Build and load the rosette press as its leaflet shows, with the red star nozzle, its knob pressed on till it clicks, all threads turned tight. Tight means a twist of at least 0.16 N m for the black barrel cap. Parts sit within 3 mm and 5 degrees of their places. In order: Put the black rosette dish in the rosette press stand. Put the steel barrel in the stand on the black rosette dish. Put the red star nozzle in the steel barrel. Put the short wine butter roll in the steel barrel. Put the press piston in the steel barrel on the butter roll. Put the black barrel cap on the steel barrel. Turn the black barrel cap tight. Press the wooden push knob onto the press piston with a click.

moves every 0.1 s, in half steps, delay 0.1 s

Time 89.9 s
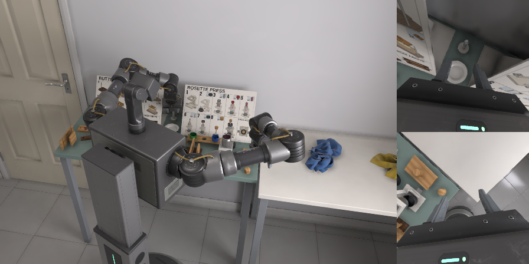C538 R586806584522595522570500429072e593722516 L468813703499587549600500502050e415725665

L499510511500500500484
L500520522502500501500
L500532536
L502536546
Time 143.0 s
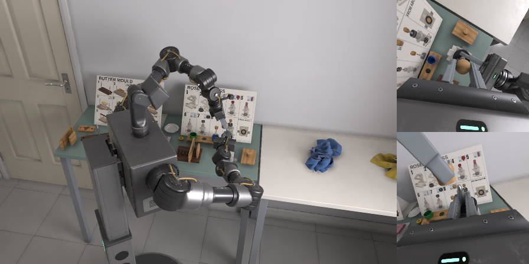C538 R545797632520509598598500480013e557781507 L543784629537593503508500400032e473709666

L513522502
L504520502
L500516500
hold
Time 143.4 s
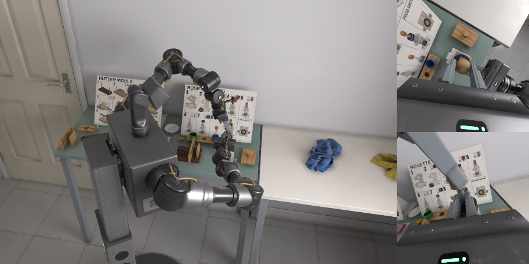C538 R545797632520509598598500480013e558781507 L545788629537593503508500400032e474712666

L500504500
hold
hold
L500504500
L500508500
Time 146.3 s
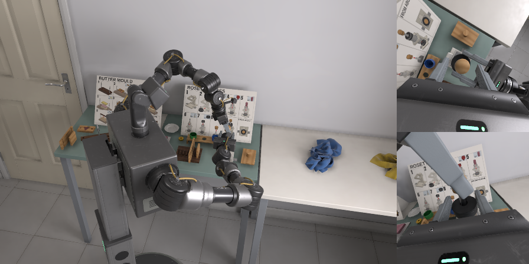C538 R545798632520510598598500480056e558780507 L545789629537593503508500400064e475713666

R496500485 L499484502
R494496468 L497468501
R489492445e521494459 L495452497e487464496
R485486423e524494443 L480440495e477456497
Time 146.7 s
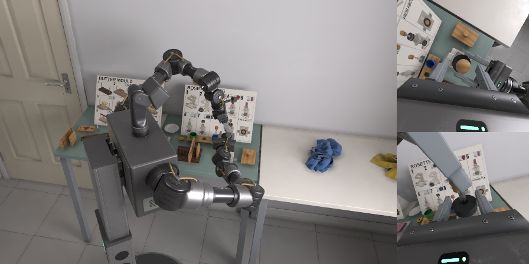C538 R544797629520510597598500480056e560780502 L545786630537593503508500400064e473710666

R480478410e526496430 L461432494e460440500
R478476406e521500426 L444434496e447440503
R477476412e517500430 L436438497e445446504
R482480428 L445450497e453462505
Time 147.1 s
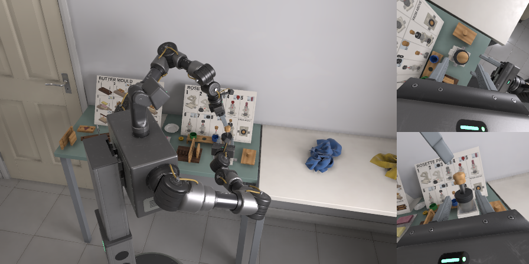C538 R542794614520511597598500480056e563780492 L539775629538593503508500400064e467701666

R488484452 L462466496e465470503
R496492473 L480482499e479480498
R499496488
hold
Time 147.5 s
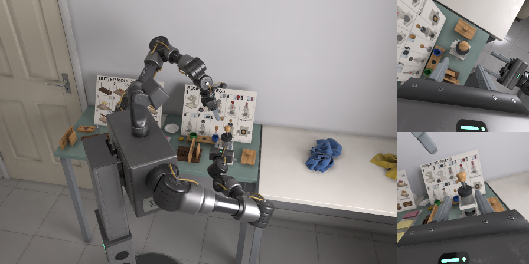C538 R539791603520511597598500480056e565780484 L530767628538593503508500400064e459695666

L500500500
hold
L498500499
hold
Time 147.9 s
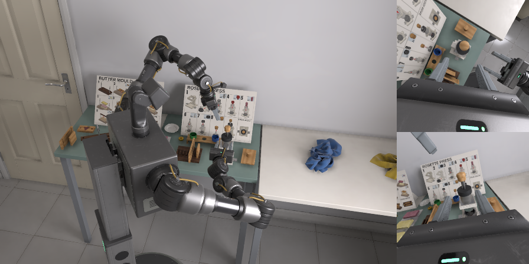C538 R539791603520511597598500480056e565780484 L530767628537593503508500400064e459695666

hold
hold
hold
hold
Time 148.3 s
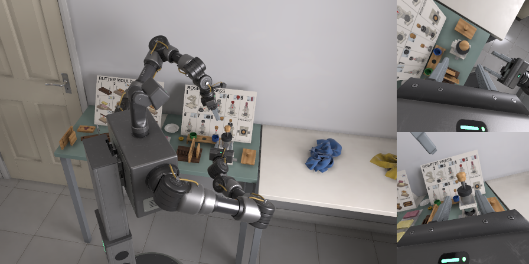C538 R539791603520511597598500480056e565780484 L530767628537593503508500400064e459695666

hold
hold
hold
hold
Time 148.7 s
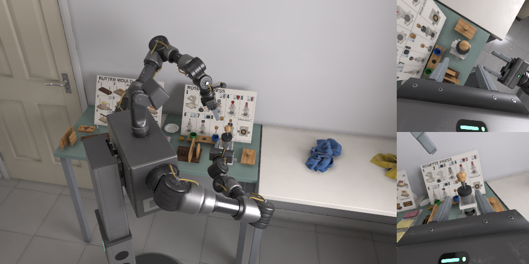C538 R539791603520511597598500480056e565780484 L530767628537593503508500400064e459695666

done
